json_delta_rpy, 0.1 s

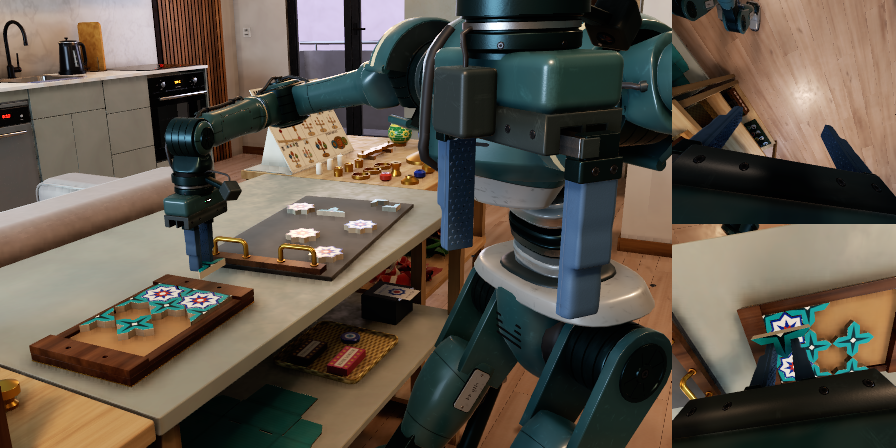R 422 -291 95, 0 0 -100, 71 71 0, 21. L 358 472 339, 0 0 -100, 0 100 0, 110. Base. Camera 589 792 479, -34 -89 -29, -93 36 -3

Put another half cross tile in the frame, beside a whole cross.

{"right": {"position": {"x": 16.9, "y": 18.6, "z": -4.2}, "rotation": {"roll": 0.0, "pitch": 0.2, "yaw": -0.2}, "grip": 0.14}}
